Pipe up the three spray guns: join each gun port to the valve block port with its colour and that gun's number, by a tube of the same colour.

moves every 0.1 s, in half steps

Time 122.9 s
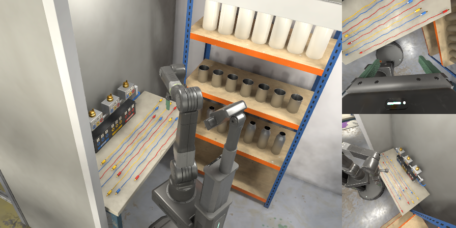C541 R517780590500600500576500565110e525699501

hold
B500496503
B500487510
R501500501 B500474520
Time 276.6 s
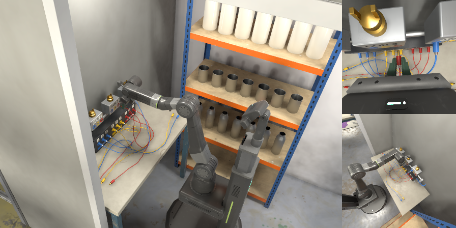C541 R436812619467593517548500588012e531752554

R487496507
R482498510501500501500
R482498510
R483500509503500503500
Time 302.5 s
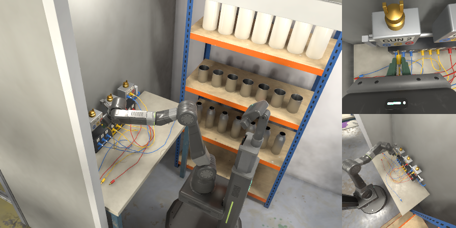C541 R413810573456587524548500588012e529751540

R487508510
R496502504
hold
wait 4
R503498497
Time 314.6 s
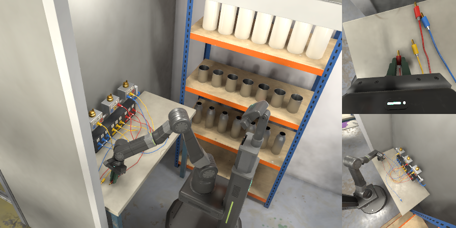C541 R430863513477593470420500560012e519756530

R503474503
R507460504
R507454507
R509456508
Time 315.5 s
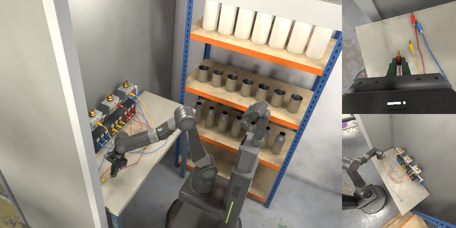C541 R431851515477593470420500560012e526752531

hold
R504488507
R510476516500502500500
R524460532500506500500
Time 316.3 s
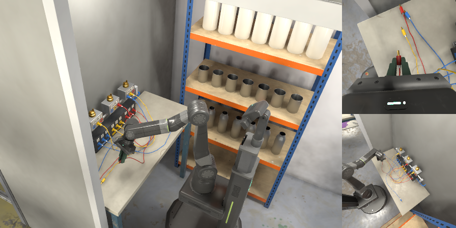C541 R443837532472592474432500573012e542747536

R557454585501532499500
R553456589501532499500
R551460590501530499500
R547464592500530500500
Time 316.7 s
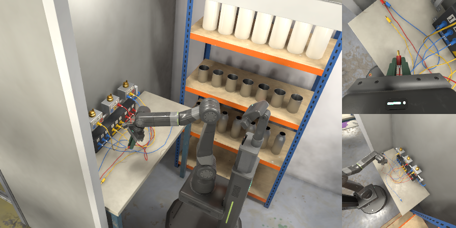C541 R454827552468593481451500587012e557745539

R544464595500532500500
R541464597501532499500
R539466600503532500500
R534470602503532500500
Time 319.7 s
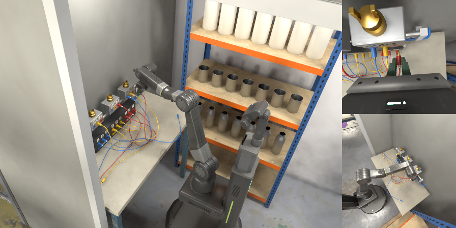C541 R457812656467593518548500587012e531756571

hold
hold
R493496501
R484496507
R482498510501500501500
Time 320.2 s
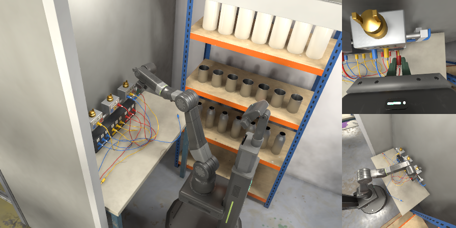C541 R455811656467593518548500587012e530757572

R482500510
R482498510503500503500
R479498510
R476500513503500506500
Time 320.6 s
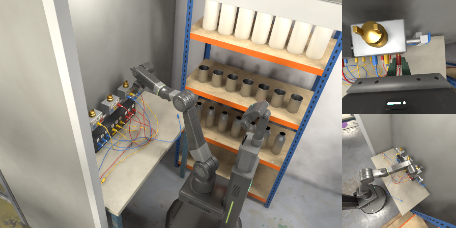C541 R452811658467593518549500587012e527759574

R473500513504500507500
R475500514
R477500511
hold
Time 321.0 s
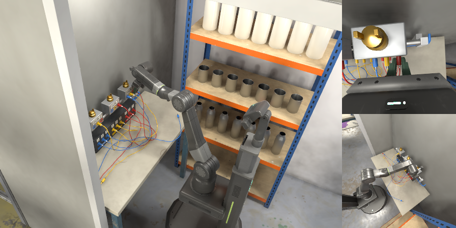C541 R451811659467593518548500588012e525760575

R477500511506500508500
hold
hold
R490500504504500504500
R501498499501500501500
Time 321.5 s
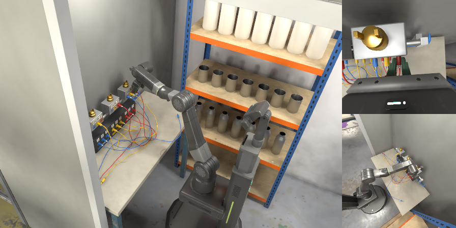C541 R451811659467593518548500588012e526759575

R506498494500500500500
R506498494
R506498494
hold
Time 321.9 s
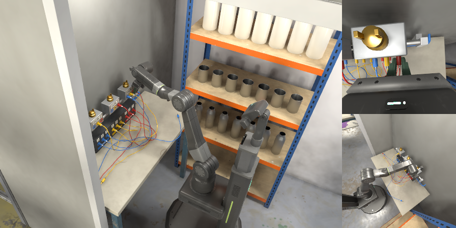C541 R451811659467593518548500588012e526759574

hold
R504498496500500500512
hold
R504498496
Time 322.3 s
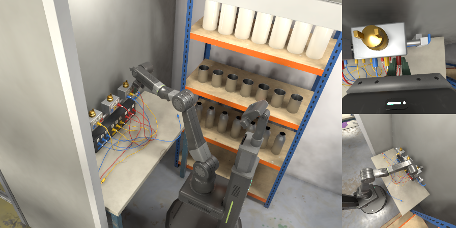C541 R451812659467592519548500588016e527759574

hold
hold
hold
hold
hold
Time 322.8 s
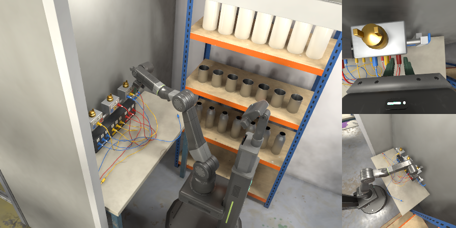C541 R451812659467593518548500588024e527759574

R506488494
R516476490
R537462483500504500500
R556458477500508500500
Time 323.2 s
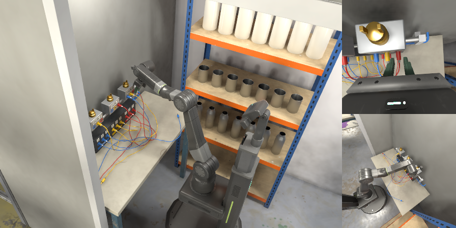C541 R455807657467593519549500587024e530757572

R579470474500518500500
R596494477500528500500
R603516484500532500500
R603530490500534500500
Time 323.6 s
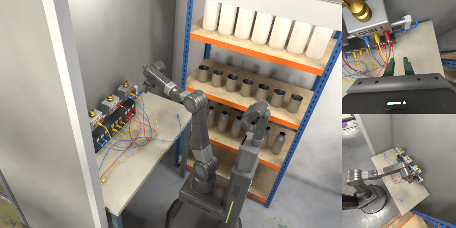C541 R474805653471592524564500577024e543750561

R602542494499534499500
R598550495499534499500
R593556500501534499500
R589560504501532499500
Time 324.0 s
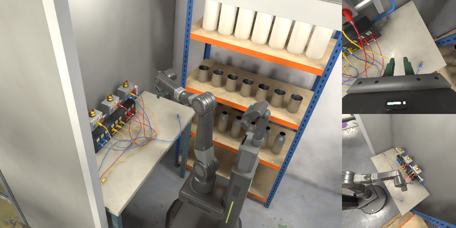C541 R496816653478593531582500558024e552747554

R586566507499532499500
R581572510499534499500
R575576512500534500500
R571578514501532499500
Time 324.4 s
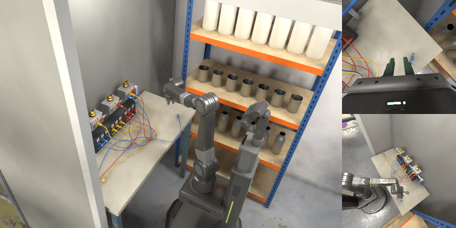C541 R513832655486593535593501536024e555747554

R561576513501530499500
R551572511500526500500
R538560507500518500500
R528546503500510500500
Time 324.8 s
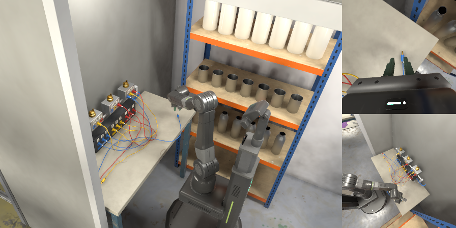C541 R525847658493593537598500518024e553748560

R517528500501506499500
R510516499
R503506497500500500500
R501502499
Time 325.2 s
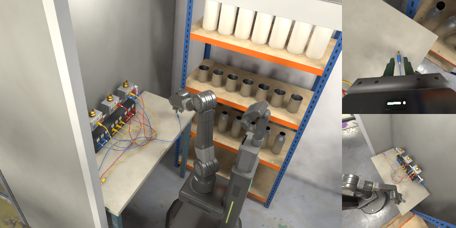C541 R527852658494593537599500515024e553748561

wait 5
R499498499
hold
hold
hold
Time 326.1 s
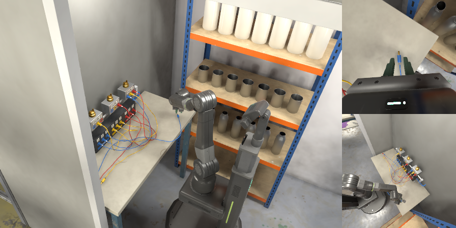C541 R527852658494593537599500515024e553748562

R500510500
R500522500
R500534500
R499538499500502500500
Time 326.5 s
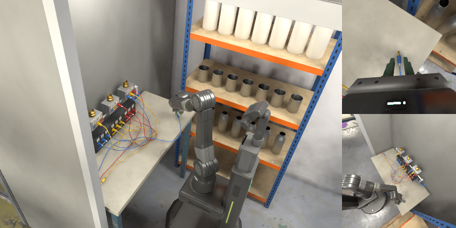C541 R527857658494593537599500515024e551749564

R499538499
R500530500
R500518500
R501508499
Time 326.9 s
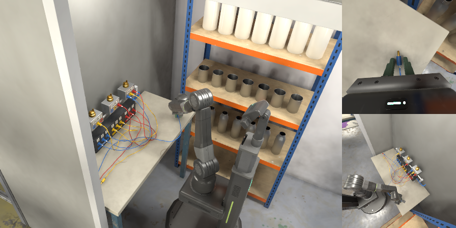C541 R527863659495593537599500514024e549750568

R500502497
hold
hold
R500500497500500500476
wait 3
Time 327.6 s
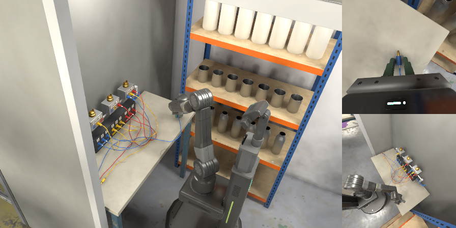C541 R527863659495593537599500514018e549750568

hold
hold
R500498500
R501488499
R500474497
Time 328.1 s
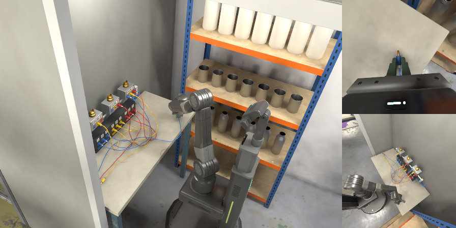C541 R527863659495593537599500514012e549750568

R501460493
R501452490
R500454489
R500466489
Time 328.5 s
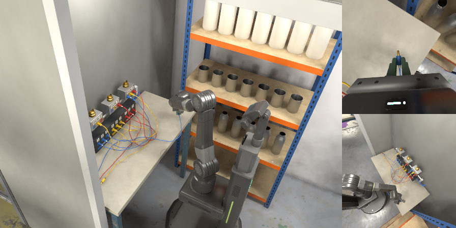C541 R527854657495593537599500514012e553748562

R501482493
hold
hold
hold
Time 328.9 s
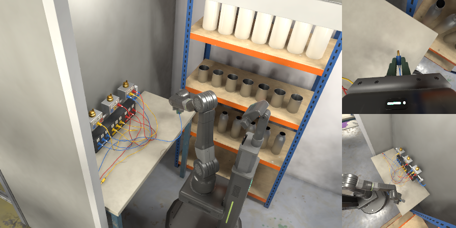C541 R527852656495593537599500514012e553748560

R494488494
R486474489500498500500
R472454477500492500500
R456438468500488500500
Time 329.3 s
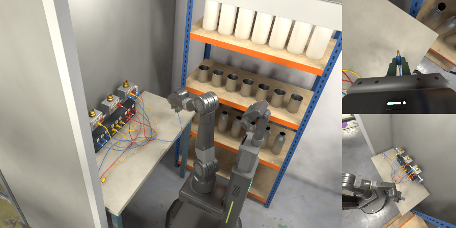C541 R523844653493593537598500518012e555747556

R440430455500482500500
R431430451500476500500
R426434447500474500500
R422438445500474500500
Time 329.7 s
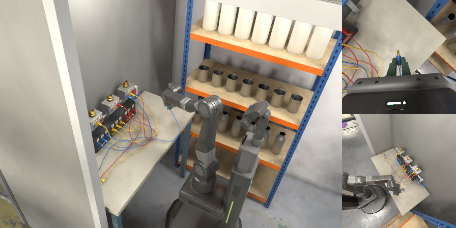C541 R508830642488593535594499535012e558745547

R421442444499474501500
R419444442499472501500
R416448442499472501500
R415452441500474500500
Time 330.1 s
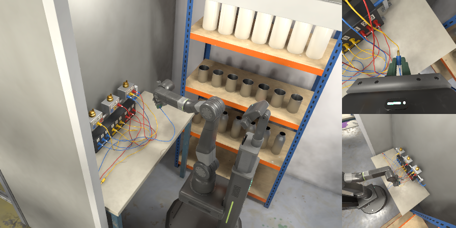C541 R490818629481593532585500553012e560745542

R412458441500474500500
R412460441499474501500
R409464441499474501500
R408468442499474501500
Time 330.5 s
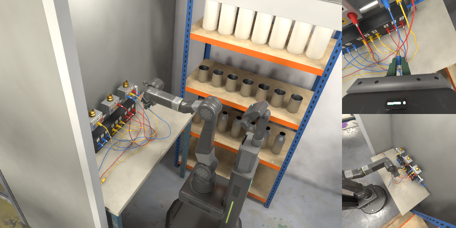C541 R470809616475593528573499568012e558745543

R405474442499474501500
R404480447500474500500
R401486449500472500500
R398494455499474501500
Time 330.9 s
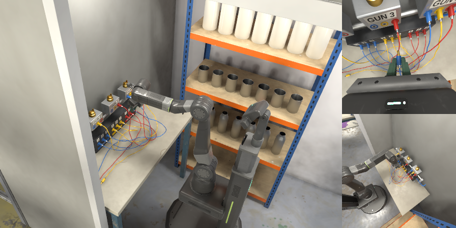C541 R449806605470593522558499582012e548747545

R402504468500478503500
R411516482500482503500
R429522497499488501500
R451524510500494500500
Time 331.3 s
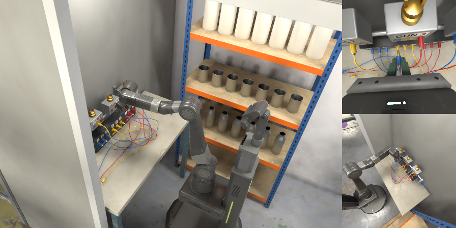C541 R431809602468593518548500588012e533750548

R473518513
R486510509
R496502504
hold
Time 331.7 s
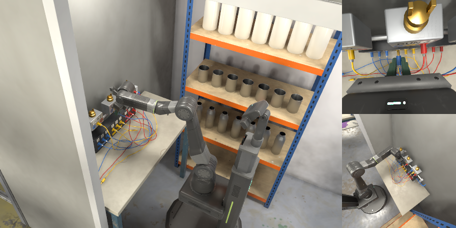C541 R428812603468593518548500588012e529752550

hold
hold
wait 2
R504498499
hold
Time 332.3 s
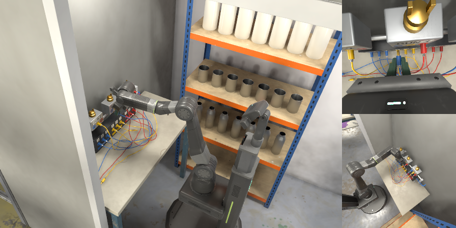C541 R428812603468593518548500588012e529752550

hold
R503498500
hold
R501498501
R494498503
R487498507
R483498511501500501500
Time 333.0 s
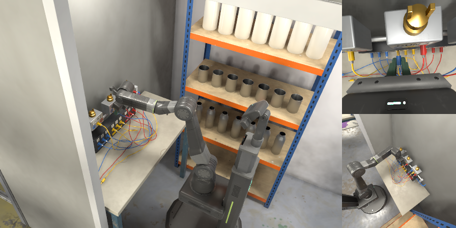C541 R427812604468593518548500588012e527753550

R483498511
R482498510501500504500
R480500511
R479500513501500504500
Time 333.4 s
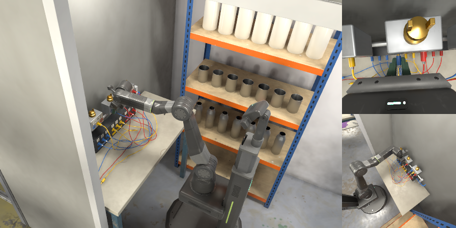C541 R423812606467592518548500588012e524754552

R476502513503500506500
R476502513
R477502511504500507500
hold
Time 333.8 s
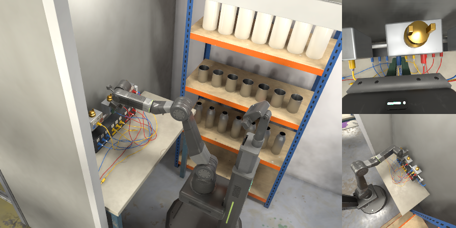C541 R422812607467593518548500588012e522755553

hold
R492500506501500504500
R503498500500500500500
R507498496
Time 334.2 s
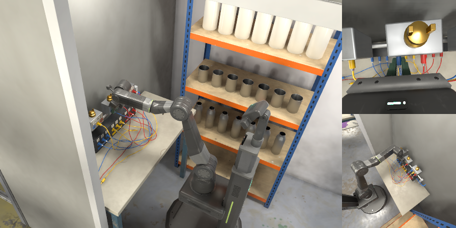C541 R422811607467593518548500588012e522755552

R507498496
R507498496
hold
hold
R506498497499500499512
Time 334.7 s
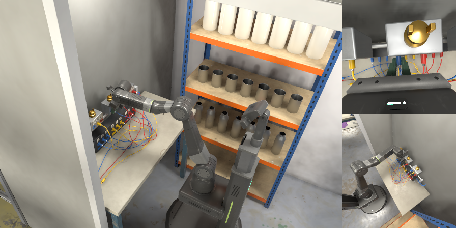C541 R422812607467592519548500588012e523754552

hold
R506498497
hold
hold
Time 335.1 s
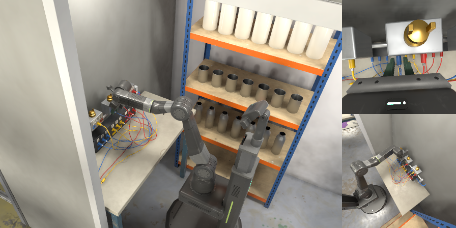C541 R423811607467593518548500588024e523754552

hold
hold
hold
hold
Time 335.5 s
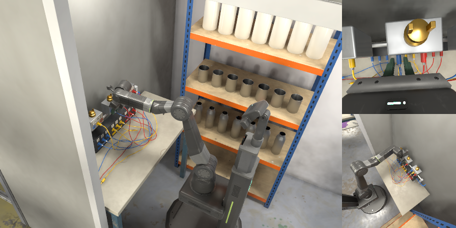C541 R423812607467593518548500588024e523754552

R507488496
R517474489
R528454474500494500500
R534442460500488500500
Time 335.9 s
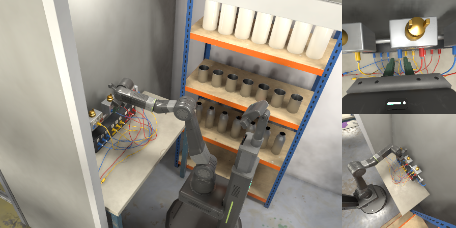C541 R427805603467593517545500589024e527753550

R525446441500478500500
R514462424500466500500
R503480418500462500500
R497492415500462500500
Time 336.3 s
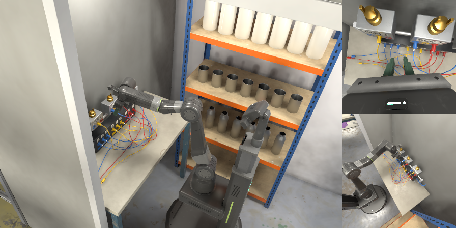C541 R429798587464593509522500597024e535750546

R491506415500462500500
R490514417499462501500
R487522419499462499500
R487528422499462499500
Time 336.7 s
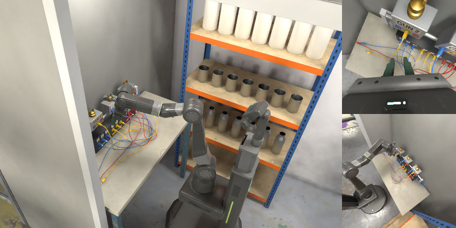C541 R426801569463593498494500600024e537749542

R486534424500462500500
R486538427499462501500
R487542428499464501500
R488546432500464500500
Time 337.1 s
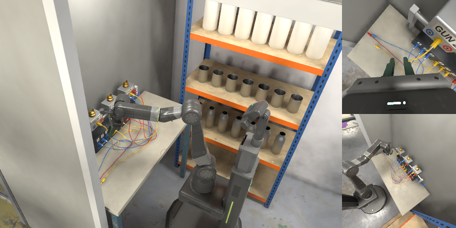C541 R423811553465593488466500594024e535749540

R488546432500462500500
R488550435500462500500
R488552438500462500500
R490554439499462501500
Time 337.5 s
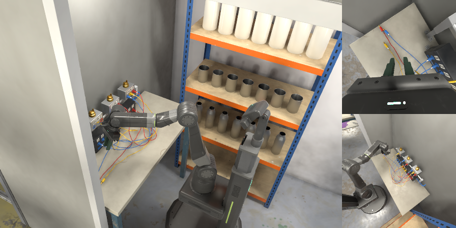C541 R420822538470593478441499580024e529751538

R491556443499462501500
R493558445499462499500
R491560446499464499500
R491562449500464500500
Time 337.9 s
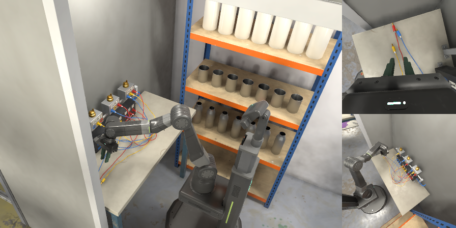C541 R418834528477593471423500563024e521754535

R494562449500464500500
R496562453500466500500
R496556462499476501500
R498546473499488501500
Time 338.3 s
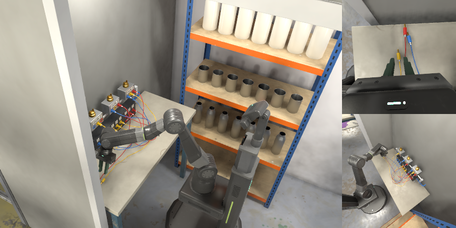C541 R416849517484593466409500542024e513759532

R500530483500494500500
R503516489
R501506496
R503500500
